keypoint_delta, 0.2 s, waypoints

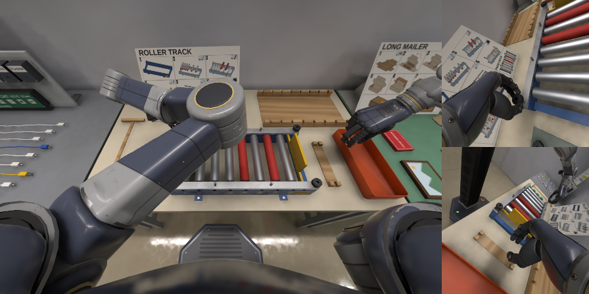R 431 403 291, 0 100 0, -98 0 -18, 26, tips 15 26 125, 24 67 125, 6 68 125, -10 41 66, -21 40 59. L -162 448 403, 0 100 0, -76 0 -64, 20, tips 15 -30 124, 24 -64 125, 6 -64 125, -10 -43 56, -22 -42 51. Base. Head 0 56. Camera 555, 0 83 56, 100 0 0

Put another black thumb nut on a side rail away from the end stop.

Rt500500500r500500500l499500499 L499504500511501510489501490t502484495i499508498m500507497r500501500l501500500 B500500500 E500500
